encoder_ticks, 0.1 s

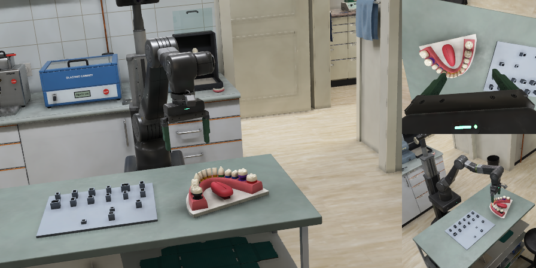R joints -16 46 35 0 99 1, 694 118 1075, 0 0 -100, 27 -96 0, 110. Torso joints 377. Base. Camera 2191 44 1567, -95 7 -30, 10 99 -8
1862,2573,2441,2049,3174,2056,110,377,0,0,2048

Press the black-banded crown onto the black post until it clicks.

done
